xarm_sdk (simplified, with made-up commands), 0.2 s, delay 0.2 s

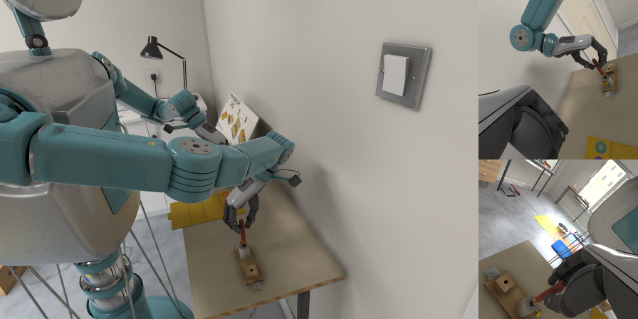R 428 -79 854, -7 -3 -100, -95 -31 8, 12, tips 15 33 124, 24 60 125, 6 59 125. L 386 140 923, 6 -5 -100, -82 56 -8, 0, tips 21 -44 80, 17 -48 124, 6 -44 74. Base. Camera 401 -644 1353, 6 88 -47, 99 -11 -8
right.set_servo_cartesian([428.2, -79.2, 854.1, 175.6, -0.3, -71.7])
right.set_gripper_position(103)
right.move_thumb(15.2, 32.7, 123.9)
right.move_index(23.9, 60.2, 124.9)
right.move_middle(6.3, 58.6, 125.2)
left.set_servo_cartesian([386.0, 139.8, 922.7, -175.7, -0.2, -124.3])
left.set_gripper_position(0)
left.move_thumb(20.9, -44.1, 80.5)
left.move_index(17.2, -47.8, 124.5)
left.move_middle(5.9, -43.9, 74.2)
base.move(0.0, 0.0, 0.0)

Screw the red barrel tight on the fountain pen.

right.set_servo_cartesian([427.8, -79.9, 854.2, 175.9, -0.1, -100.2])
right.set_gripper_position(79)
right.move_thumb(15.2, 31.9, 124.5)
right.move_index(24.0, 54.4, 125.6)
right.move_middle(6.4, 57.8, 125.5)
left.move_thumb(20.9, -44.1, 80.4)
left.move_index(16.9, -47.6, 124.8)
left.move_middle(5.9, -43.9, 74.1)
base.move(-0.1, -0.2, 0.0)
